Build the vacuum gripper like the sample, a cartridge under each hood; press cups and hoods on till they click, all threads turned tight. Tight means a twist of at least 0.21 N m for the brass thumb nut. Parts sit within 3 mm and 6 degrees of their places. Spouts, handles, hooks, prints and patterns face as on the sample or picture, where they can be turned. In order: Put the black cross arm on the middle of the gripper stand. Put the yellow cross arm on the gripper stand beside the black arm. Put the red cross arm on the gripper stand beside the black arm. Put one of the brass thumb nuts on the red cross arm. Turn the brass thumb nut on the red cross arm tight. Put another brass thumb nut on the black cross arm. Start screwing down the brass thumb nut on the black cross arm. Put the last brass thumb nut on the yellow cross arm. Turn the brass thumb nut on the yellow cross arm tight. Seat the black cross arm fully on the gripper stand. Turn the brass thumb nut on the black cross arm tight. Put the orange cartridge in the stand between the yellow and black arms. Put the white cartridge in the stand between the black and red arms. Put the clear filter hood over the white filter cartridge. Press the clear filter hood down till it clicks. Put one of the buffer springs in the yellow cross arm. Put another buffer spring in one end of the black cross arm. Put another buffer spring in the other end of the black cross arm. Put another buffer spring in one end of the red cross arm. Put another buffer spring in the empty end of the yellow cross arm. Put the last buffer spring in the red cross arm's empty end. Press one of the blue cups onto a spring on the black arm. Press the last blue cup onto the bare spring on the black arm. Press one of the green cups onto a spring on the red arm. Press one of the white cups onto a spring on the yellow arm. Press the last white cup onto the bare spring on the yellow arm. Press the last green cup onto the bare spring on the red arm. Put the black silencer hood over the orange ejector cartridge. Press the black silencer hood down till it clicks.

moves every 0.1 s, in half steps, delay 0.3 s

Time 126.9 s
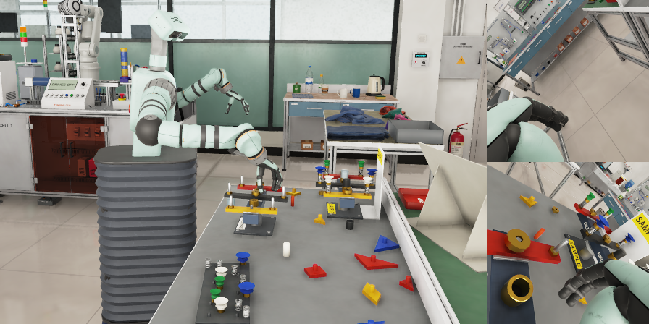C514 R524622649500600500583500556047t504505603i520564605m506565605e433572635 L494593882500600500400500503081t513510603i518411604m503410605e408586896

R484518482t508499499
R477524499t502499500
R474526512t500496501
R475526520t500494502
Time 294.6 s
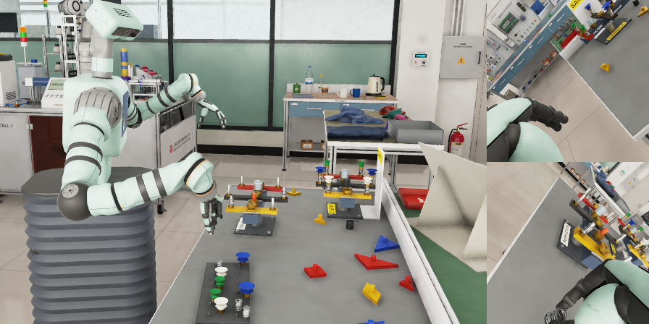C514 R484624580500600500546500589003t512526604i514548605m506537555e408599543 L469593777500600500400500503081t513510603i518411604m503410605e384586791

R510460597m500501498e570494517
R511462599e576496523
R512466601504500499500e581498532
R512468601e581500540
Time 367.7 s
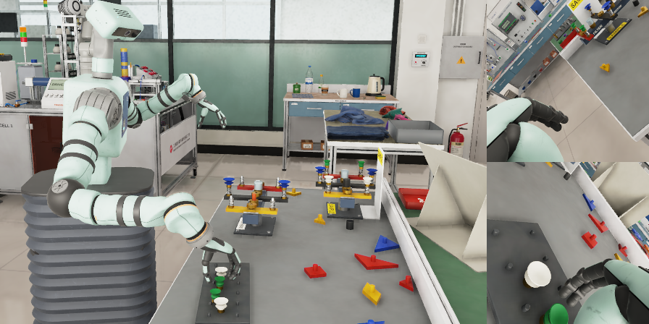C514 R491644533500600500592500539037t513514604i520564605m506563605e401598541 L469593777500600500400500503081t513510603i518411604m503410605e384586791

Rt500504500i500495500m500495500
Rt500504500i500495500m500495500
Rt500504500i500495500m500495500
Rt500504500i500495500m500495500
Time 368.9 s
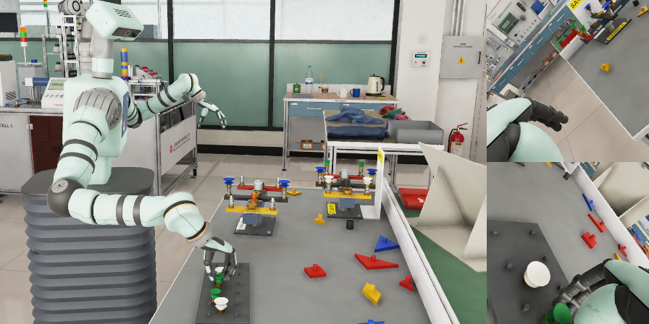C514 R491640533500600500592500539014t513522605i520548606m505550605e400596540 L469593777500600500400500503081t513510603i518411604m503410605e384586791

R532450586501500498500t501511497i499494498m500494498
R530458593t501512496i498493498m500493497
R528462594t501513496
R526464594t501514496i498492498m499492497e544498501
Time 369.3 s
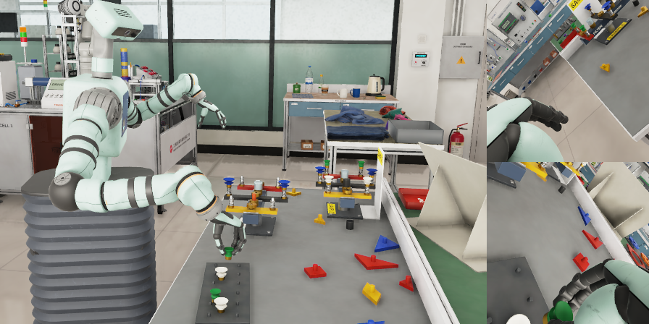C514 R497629546500600500592500539011t513526604i520549605m505549605e403593538 L469593777500600500400500503081t513510603i518411604m503410605e384586791

R523466597m499492496e548502506
R519468599501500498500
R517468597
R515470600
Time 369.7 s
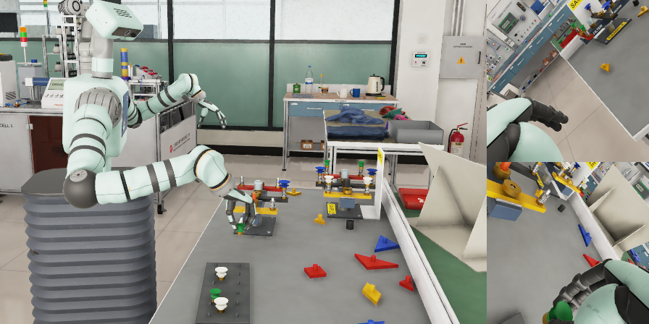C514 R503622567501600500592499539010t513526604i520549605m505549605e411591538 L469593777500600500400500503081t513510603i518411604m503410605e384586791

R513472600e564508527
R510474602504500499500e565514535
R508474602e568512538
R505476601501500498500e570510544
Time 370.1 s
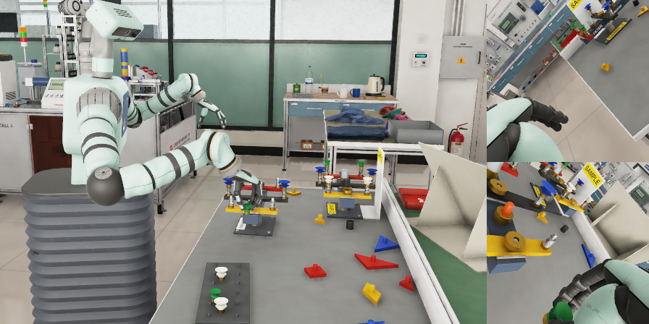C514 R507616589502600500592499538010t513526604i520549605m505549605e424590540 L469593777500600500400500503081t513510603i518411604m503410605e384586791

R503476601e569510550
R500478602e570510558
R496480604
R496480604
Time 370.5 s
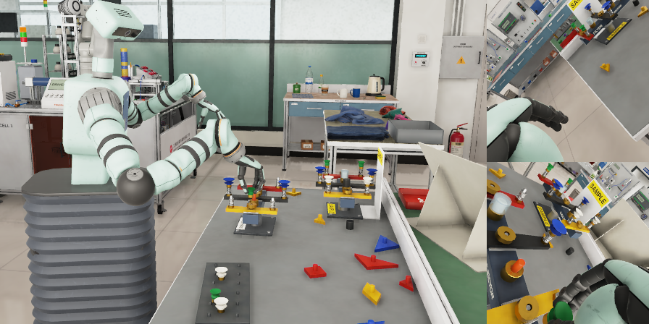C514 R509610615503600500592497538010t513526604i520549605m505549605e443593551 L469593777500600500400500503081t513510603i518411604m503410605e384586791

R493482602
R489484602503500497500e549508581
R487486602e542510585
R482490601e539506588
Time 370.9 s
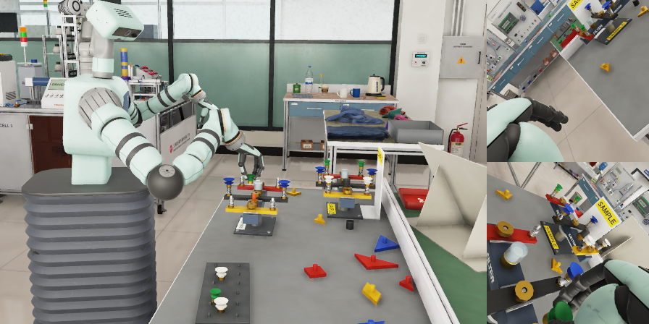C514 R509607638503600500592497538010t513526604i520549605m505549605e458593567 L469593778500600500400500503081t513510603i518411604m503410605e384586791

R480494600
R479500596
R478508588
R481514560
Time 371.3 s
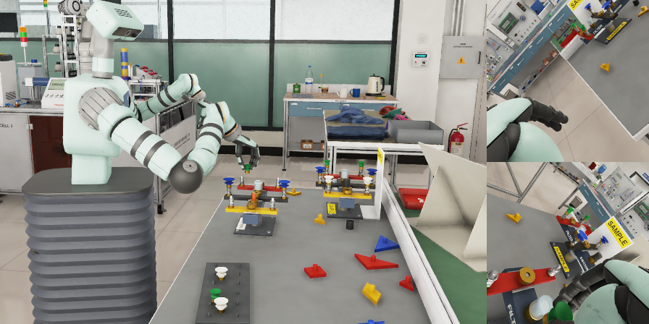C514 R506605661504600501592496538010t513526604i520549605m505549605e467594586 L469593778500600500400500503081t513510603i518411604m503410605e384586791

R486516531
R493510511
R498502499
hold
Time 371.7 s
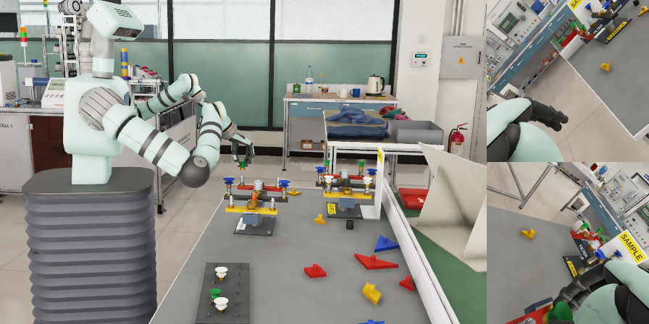C514 R502608676504600501592496538010t513526604i520549605m505549605e468596598 L469593778500600500400500503081t513510603i518411604m503410605e384586791

hold
hold
hold
R499498496
R498498494
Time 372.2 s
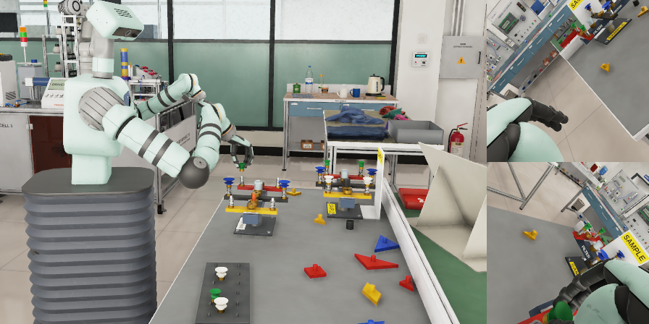C514 R502609676504600502592495538010t513526604i520549605m505549605e468596598 L469593778500600500400500503081t513510603i518411604m503410605e384586791

hold
hold
hold
R499498498499500498500
R499504498
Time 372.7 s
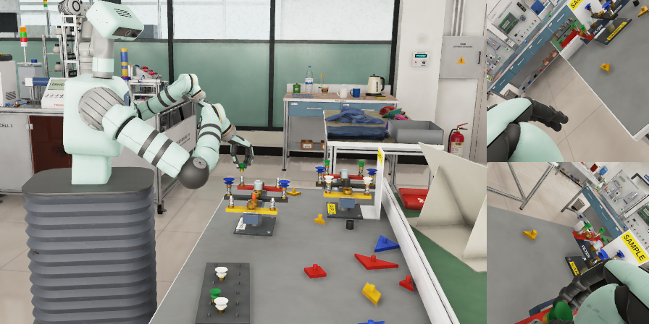C514 R502609676504600502592495538010t513526604i520549605m505549605e468596598 L469593778500600500400500503081t513510603i518411604m503410605e384586791

R498508499499500498500
R497508497
R498506499
R499506498
R499508498
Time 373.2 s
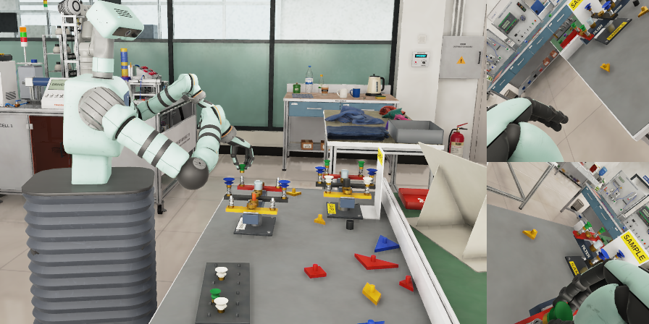C514 R502610676505600501592495538010t513526604i520549605m505549605e468597598 L469593778500600500400500503081t513510603i518411604m503410605e384586791

R497508497
R497508497
R499508498
R499504498
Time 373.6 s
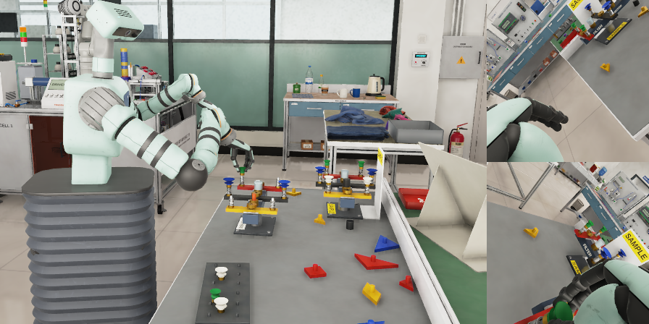C514 R502613676505600501592495538010t513526604i520549605m505549605e467598597 L469593778500600500400500503081t513510603i518411604m503410605e384586791

hold
hold
R498504499t502517494i498491496m500491496
R498508499t503523491i498488495m499489494
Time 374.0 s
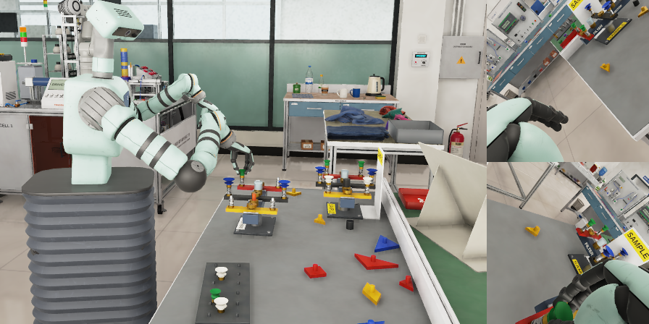C514 R502615676506600501592494538010t513526604i520549605m505549605e466598597 L469593778500600500400500503081t513510603i518411604m503410605e384586791

R499512496t503524490m499488494
R499516496i498488495
R499520498
R501522498
hold
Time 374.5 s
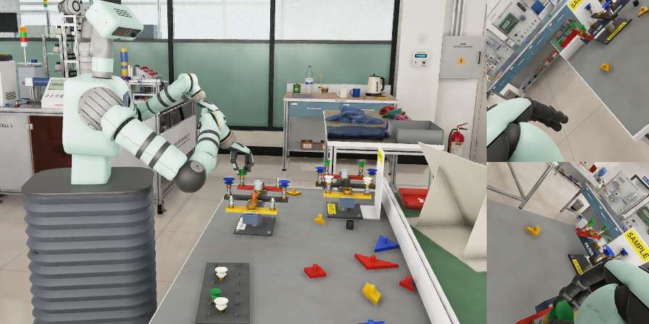C514 R502615676506600502592494538008t513527603i520548605m504548605e466599597 L469593778500600500400500503081t513510603i518411604m503410605e384586791

hold
R501520498
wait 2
R501510498t501512496i499494498m500494497
R501500498498500501500t500499500i500499500m500499500
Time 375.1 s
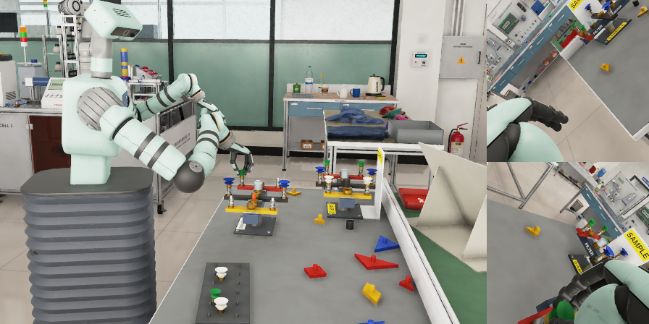C514 R502615676506600502592493538008t513527603i520548605m504548604e466599597 L469593778500600500400500503081t513510603i518411604m503410605e384586791

R501498498i500501500m500501500
Rt500499500i500502500m500502500
Rt500500499i500503500m500503500
R497496497t500499500i500504500m500504500
R499480496t500492500i500512500m500511500
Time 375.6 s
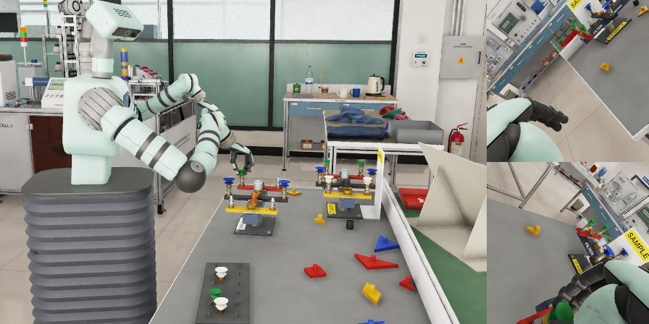C514 R502615676506600501592494538012t513524604i521548605m504548604e466599597 L469593778500600500400500503081t513510603i518411604m503410605e384586791

R498460492t500484501i499517500m501516501
R495444470500494500500t500477500i499520500m501519501
R493440443499488502500t500482500i500516500m501516500
R492458417499486502500t500492500
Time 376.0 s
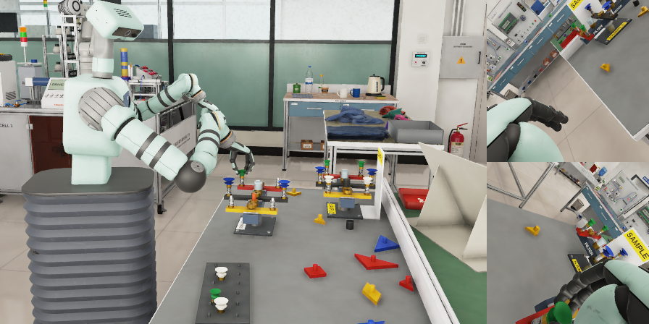C514 R502614675506600501592494538019t513522604i521553605m504553604e467598597 L469593778500600500400500503081t513510603i518411604m503410605e384586791

R489482401500484500500i500504500
R489498395498484501500m500502500
R489508395499486502500t500501500
R490514397499486502500e436504406
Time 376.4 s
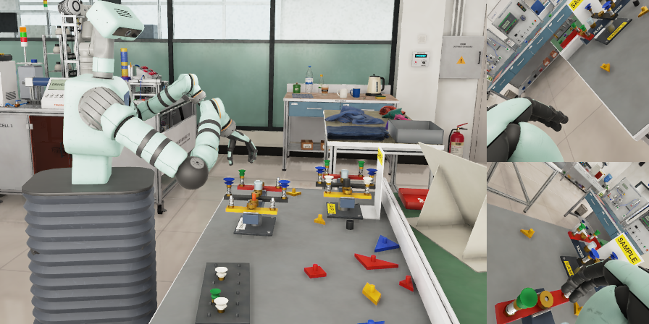C514 R501603662505600501589495546060t513502604i520574605m505574605e465594582 L469593778500600500400500503081t513510603i518411604m503410605e384586791

R490516398499484502500e428504415
R490520398499484502500e424502421
R490522398498486501500e420498428
R490524398498486501500e418496437
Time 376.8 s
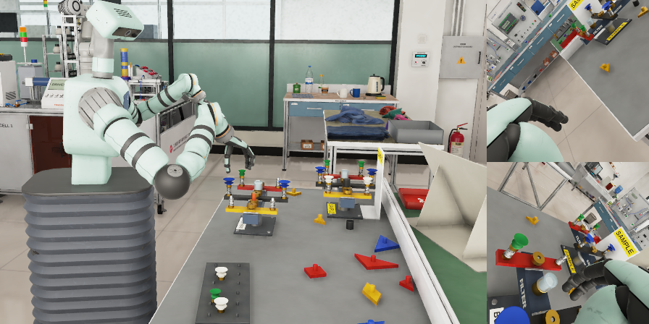C514 R499605639504600501583496556059t513503604i520575605m505575605e452595561 L469593778500600500400500503081t513510603i518411604m503410605e384586791

R490524398498486501500e419494447
R491526400498486501500e423496458
R491528400498486501500e430494469
R492528402499486502500e436496475
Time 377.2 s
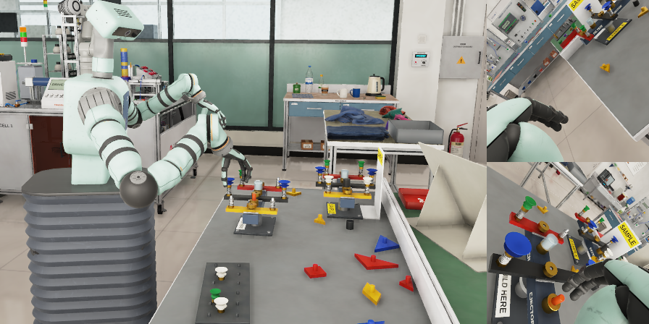C514 R497610617503600501576497565059t513503604i520575605m505575605e433594546 L469593777500600500400500503081t513510603i518411604m503410605e384586791

R492528402497484503500e447498483
R490530403496484501500
R490532403498486501500
R490532403498486501500
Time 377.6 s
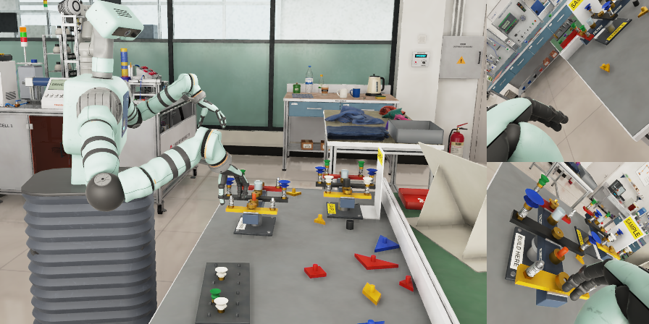C514 R495617595502600502568497573059t513503604i520575605m505575605e418594541 L469593777500600500400500503081t513510603i518411604m503410605e384586791

R492532404498484501500e480500498
R492532404496484501500e490502501
R490532405497486503500e498500499
R491532407499486502500
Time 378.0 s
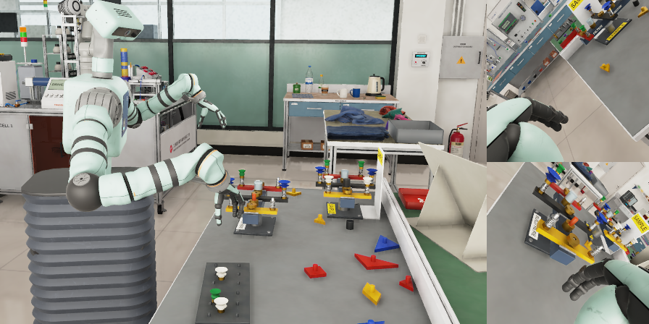C514 R493624573502600501559498581059t513503604i520575605m505575605e411593539 L469593777500600500400500503081t513510603i518411604m503410605e384586791

R492530417498486501500
R494522437496490501500
R495514462496494501500
R497504482498496501500
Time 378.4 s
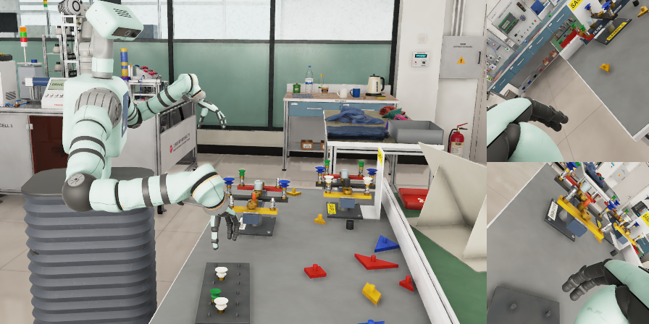C514 R492632552501600502550498587059t513503604i520575605m505575605e411593539 L469593777500600500400500503081t513510603i518411604m503410605e384586791

hold
hold
hold
hold
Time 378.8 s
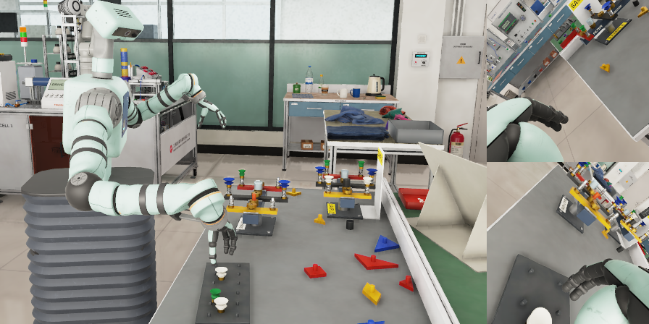C514 R491634544500600501546499589059t513503604i520575605m505575605e413592538 L469593777500600500400500503081t513510603i518411604m503410605e384586791

hold
R499498502
hold
hold
hold
